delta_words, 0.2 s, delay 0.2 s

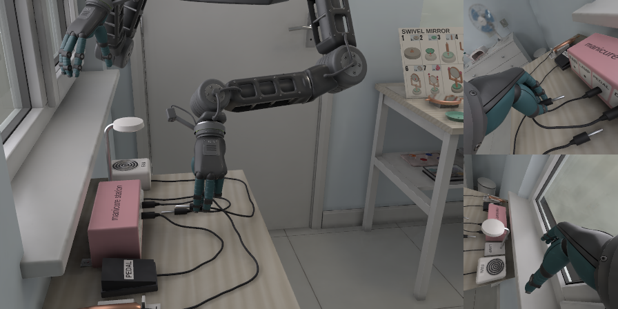R -330 245 1111, 0 100 0, -47 0 -88, 96, tips 15 -12 123, 21 106 124, 4 106 125, -13 107 122. L -61 474 860, -10 99 -3, -17 2 99, 8, tips 14 -34 124, 24 -57 126, 6 -57 125, -10 -41 57. Camera 539, 0 39 92, 100 -1 0

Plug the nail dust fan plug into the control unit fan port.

R right 0 tipaway 0 L left 17 down 8 near 67 tipaway 1 ccw 5 close 8t503484495i498509497m499506497r500499498
